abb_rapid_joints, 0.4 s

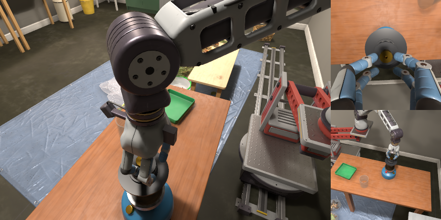R joints 48 44 63 -1 73 134, 770 -519 975, -1 -1 -100, -100 4 1, 33, tips 18 -24 146, 18 25 146, -18 24 146, -18 -24 146. Torso joints 339. Camera 956 -406 1337, -67 -28 -69, -40 92 1
MoveAbsJ [47.9,44.2,62.6,-0.6,73.0,134.3], vmax, fine, tool0;
g_MoveTo 32.6;
Set_thumb [18.1,-24.0,146.2];
Set_index [18.4,24.6,146.4];
Set_middle [-18.4,24.1,146.4];
Set_ring [-18.4,-24.1,146.3];
Set_torso [339.4];

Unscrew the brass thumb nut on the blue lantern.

MoveAbsJ [47.5,45.7,59.9,-0.6,74.1,167.8], vmax, fine, tool0;
g_MoveTo 7.8;
Set_thumb [18.1,-17.6,146.2];
Set_index [18.4,16.5,145.4];
Set_middle [-18.4,15.9,145.4];
Set_ring [-18.4,-15.9,145.4];
